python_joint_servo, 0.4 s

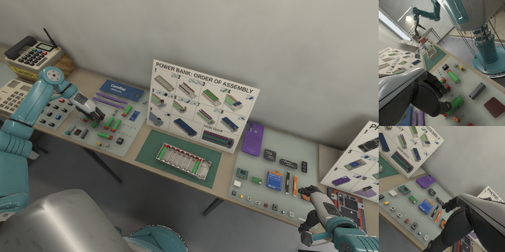R joints 8 59 36 130 67 -99 19, 400 -430 1006, 0 0 -100, 100 0 0, 96, tips 15 -12 123, 21 106 124, 4 106 125. L joints 65 56 -38 64 101 -101 -86, 503 419 912, 0 1 -100, 0 100 1, 22, tips 15 -28 125, 21 -65 125, 4 -65 125. Torso joints 254. Base. Camera 202 -95 1620, 50 13 -86, 33 -94 5
right.servo_j([0.135, 1.034, 0.631, 2.264, 1.174, -1.733, 0.326])
right.gripper.move(0.096)
right.move_thumb(0.015, -0.012, 0.123)
right.move_index(0.021, 0.106, 0.124)
right.move_middle(0.004, 0.106, 0.125)
left.servo_j([1.143, 0.984, -0.663, 1.124, 1.760, -1.756, -1.500])
left.gripper.move(0.022)
left.move_thumb(0.015, -0.028, 0.125)
left.move_index(0.021, -0.065, 0.125)
left.move_middle(0.004, -0.065, 0.125)
torso.move(0.254)
base.move(0.000, 0.000, 0.000)

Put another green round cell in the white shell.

left.servo_j([1.078, 0.989, -0.658, 1.103, 1.756, -1.712, -1.562])
left.move_thumb(0.015, -0.029, 0.125)
left.move_index(0.021, -0.066, 0.125)
